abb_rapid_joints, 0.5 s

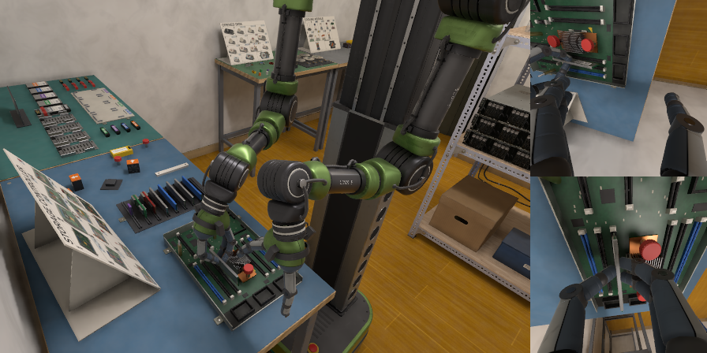R joints -24 -1 92 -13 -57 -144, 481 -40 56, -6 15 -99, -99 8 8, 1, tips 0 -10 145, 12 8 147, -12 8 146. L joints -14 2 105 -26 -102 -86, 494 131 146, 10 -27 -96, 13 96 -26, 126, tips 0 76 145, 12 -74 146, -12 -74 146. Torso joints 786. Base. Camera 829 411 702, -61 -55 -57, -71 71 7
T_ROB_R: MoveAbsJ [-24.1,-0.8,92.2,-12.7,-56.9,-144.4], vmax, fine, tool0;
T_ROB_R: g_MoveTo 0.5;
T_ROB_R: Set_thumb [0.0,-10.0,144.7];
T_ROB_R: Set_index [11.5,7.7,146.5];
T_ROB_R: Set_middle [-11.5,7.5,146.3];
T_ROB_L: MoveAbsJ [-14.3,2.4,104.7,-26.2,-102.0,-86.1], vmax, fine, tool0;
T_ROB_L: g_MoveTo 126.1;
T_ROB_L: Set_thumb [0.0,75.5,145.1];
T_ROB_L: Set_index [11.5,-73.8,146.3];
T_ROB_L: Set_middle [-11.5,-73.9,146.4];
Set_torso [785.9];
Set_base [0.0,0.0,0.0];

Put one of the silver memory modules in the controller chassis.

T_ROB_R: MoveAbsJ [-24.2,-0.7,89.8,-13.1,-54.7,-143.7], vmax, fine, tool0;
T_ROB_R: g_MoveTo 0.0;
T_ROB_R: Set_thumb [0.0,4.1,138.6];
T_ROB_R: Set_index [11.5,-4.4,141.2];
T_ROB_R: Set_middle [-11.5,-4.4,140.5];
T_ROB_L: Set_index [11.5,-74.2,146.2];
T_ROB_L: Set_middle [-11.5,-73.4,146.8];
Set_base [-0.1,-0.1,0.0];
